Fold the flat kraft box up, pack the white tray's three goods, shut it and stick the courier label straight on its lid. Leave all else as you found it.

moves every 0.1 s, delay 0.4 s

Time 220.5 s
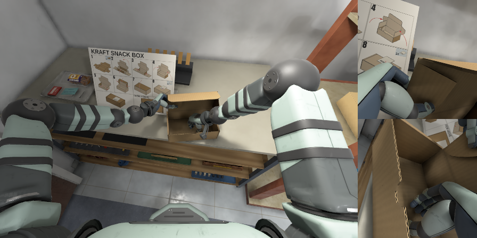C555 R524661349504600497428505569023t513521604i518557606m503557606r490558602e558551307 L499634366590542510512500401007t512483604i517464603m504463605r490457601e416572301 E500555

L484499494t500507500i501483500m500487500r500490500
L481499493t501510500i501473499m501480500r500486501
L478499492t501509500i501468495m500482499r500485501
L476500491t500508500i500478498m500483500
Rm499500500 L475499492t500508500i499489500m500486500r500488500
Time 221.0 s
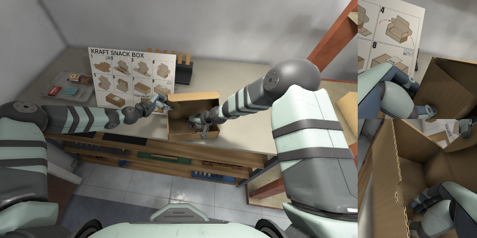C555 R524661349504600497428505569024t513521604i518557606m503558605r490558602e558550307 L493634364590543511512500401017t512489604i517460605m503458605r490453601e412572299 E500555

Ri500508501m499500500 L471499493t500509499i499495502m500487500r500487500
Rm500500501 L467499493t500510499i500494502m500488500r500486500
Rm501500500 L464500493m500491500r500489500
L465499494t500503500
L476500497i500499500
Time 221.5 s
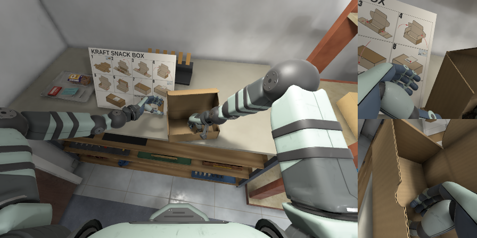C555 R524661349504600497428505569024t513521604i518557605m503558605r490558602e559551307 L482634360590543511512500401060t512501604i518426603m504432605r489434602e404571293 E500555

L491500499t500498501
Lt500498501
Lt500497501
Rm500500501 Lt500497501
Lt500497501
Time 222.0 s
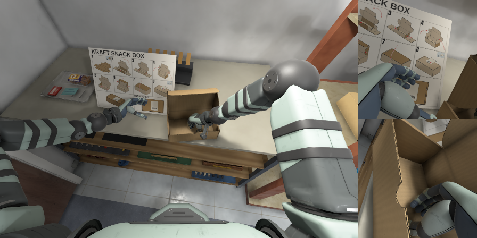C555 R525661349504600497428505569024t513521604i517557605m504558605r490558602e559551307 L465634357590542511512500401078t512510603i518420605m504419605r489419602e395569285 E500555

Ri501508502 Lt500497500
Lt500497500 E505498
Rm499500501 Lt500497500 E525488
Lt500498500 E557474
E591458
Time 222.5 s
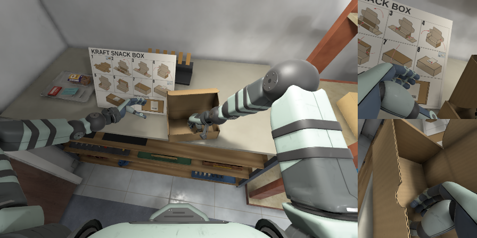C555 R524661349504600497428505569023t513521604i517557605m504557605r490558602e559551307 L464634357590542510512500401074t512506605i518419605m504419605r489419602e395569285 E500555

Ri502508501m500501500 E615448
E622445
E610450
E581463
hold
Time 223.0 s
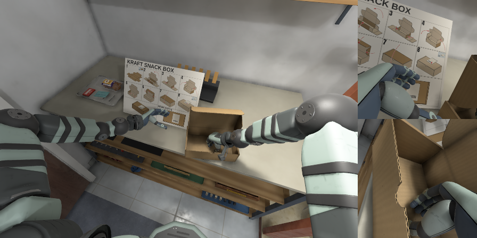C548 R553664338503600496447505585023t513521604i517557606m503557606r490558602e576553290 L497636361590542488487500401070t513503605i518419605m504419605r489419602e411572308 E514549

hold
hold
Ri501508501
hold
Rm500502501
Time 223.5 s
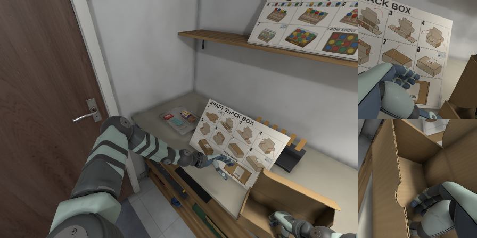C536 R596668302501600495490505599023t513521604i518557605m503557605r490558602e595558249 L556641348575542449444500417070t513502605i518419605m504419605r489419602e456576338 E541537

Ri500508502
Rt500496501i500513502m500506501r500504500 L496499499506503501500
Rt500494500i500516501m500510500r500506500 L486496497518508503500
Rt500494500i500517500m500511500r500506500 L479493496527513504500
Ri501518500m500509500 L477492496530514505500e480483495
Rm500506501 L476493496531514505500
Ri501517501 L475494495531514506500
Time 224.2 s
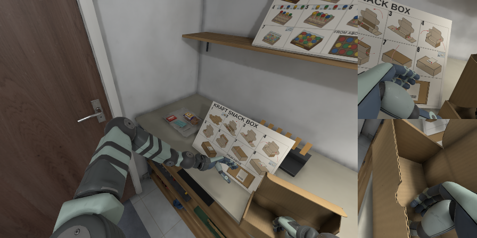C536 R598668300501600495493505600024t513521604i518558605m503558605r490558602e595558246 L558641347573545448441502419070t513502605i518419605m504419605r489419602e458576339 E542536

R498501499i501517501 L473493496531514507500
R498490499498501500500 L469493496532513507500
R498480499i501513500m500502501 L465494497529510507500
R498473498500501500500i500495500m500497500 L461494498525504508500
R498472497500502500500i499488500m500495500 L459494499520499508500e463491478
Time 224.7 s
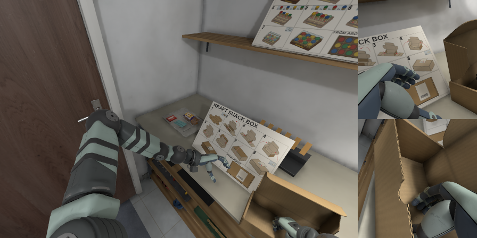C536 R598669300501600495493505600035t512515604i517561604m503565604r490564602e596558247 L545638345556575465422533446070t513502605i518419605m504419605r489419602e448567337 E542536

R498474494501508500500i499487500 L459495501511492507500e477480480
R498475492501514500500 L458497506503484506500e494466483
R498476490502518500500 L455498511498478505500e507457486
R496478487502522499500 L451499513496473505500e516456487
R493483484502525499500i500499500 L448499513494471505500e523459489
